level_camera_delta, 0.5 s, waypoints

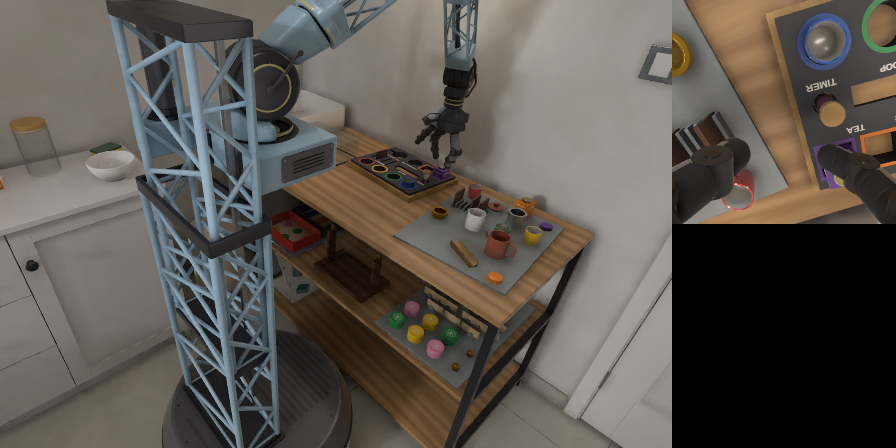R 390 570 1295, 0 100 0, -31 0 95, 52, tips 0 -39 176, 30 124 158, 0 37 178, -30 124 157. Base. Camera 1499, 3 55 83, 100 -5 0

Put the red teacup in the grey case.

R624533483500541500500t500499500i500500500m500500500r500500499 B500500500
